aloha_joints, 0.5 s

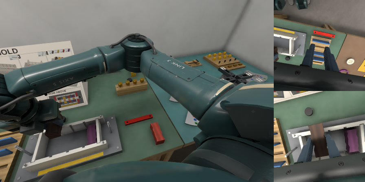R joints 90 0 -88 95 -107 98 -73, 415 77 123, 30 -7 -95, -23 -97 0, 32. L joints 146 73 -122 124 -65 99 34, 327 309 243, 1 0 -100, 27 96 0, 24. Torso joints 393. Base. Camera 99 -44 465, 61 -39 -69, -53 -85 0
[2.549, 1.269, -2.133, 2.170, -1.143, 1.736, 0.586, 0.22, 1.579, -0.003, -1.538, 1.660, -1.859, 1.703, -1.269, 0.29, 0.393, 0.000, 0.000, 0.000]

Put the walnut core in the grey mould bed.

[2.549, 1.271, -2.133, 2.170, -1.143, 1.736, 0.585, 0.22, 1.554, -0.128, -1.565, 1.602, -1.871, 1.705, -1.170, 0.00, 0.393, 0.000, 0.000, 0.000]
